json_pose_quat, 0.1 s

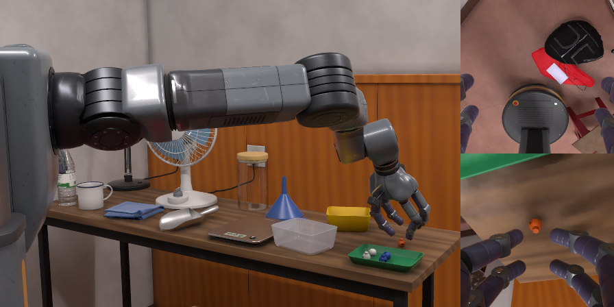R 458 -932 51, 25 -38 -89, 84 55 0, 31, tips 22 -25 176, 22 25 176, -22 25 176, -22 -25 176. L 616 -2 219, 0 0 -100, 0 -100 0, 151, tips 22 88 176, 22 -88 176, -22 -88 176, -22 88 176. Camera -893 -267 464, 98 -16 -15, -17 -99 -2
{"right": {"position": [0.458, -0.932, 0.051], "rotation": [0.206, 0.464, 0.855, -0.109], "gripper": 0.031, "thumb": [0.022, -0.025, 0.176], "index": [0.022, 0.025, 0.176], "middle": [-0.022, 0.025, 0.176], "ring": [-0.022, -0.025, 0.176]}, "left": {"position": [0.616, -0.002, 0.219], "rotation": [0.000, 1.000, 0.000, 0.000], "gripper": 0.151, "thumb": [0.022, 0.088, 0.176], "index": [0.022, -0.088, 0.176], "middle": [-0.022, -0.088, 0.176], "ring": [-0.022, 0.088, 0.176]}}

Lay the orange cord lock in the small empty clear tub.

{"right": {"position": [0.459, -0.935, 0.035], "rotation": [0.207, 0.463, 0.855, -0.110], "gripper": 0.032}}
